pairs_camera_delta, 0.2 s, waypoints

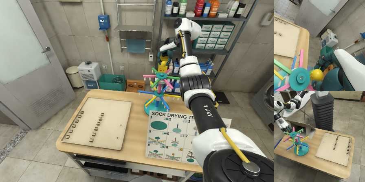R 167 -174 745, 1 74 67, -85 -35 40, 24, tips 15 26 124, 25 65 125, 6 65 125, -10 43 56, -22 42 51. Base. Head -30 42. Camera 790, -1 -74 -67

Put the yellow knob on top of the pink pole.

position x=-5 y=-1 z=+0 rotation rx=+0.0 ry=+0.1 rz=-0.1 grip=-15 thumb thumb_x=+1 thumb_y=+16 thumb_z=-4 index index_x=-2 index_y=-8 index_z=-2 middle middle_x=+0 middle_y=-8 middle_z=-3 ring ring_x=+0 ring_y=+0 ring_z=+0 little little_x=+0 little_y=+0 little_z=+0 | base forward=+0 left=+0 turn_left=+0.0 | head pan=+0.1 tilt=+0.0
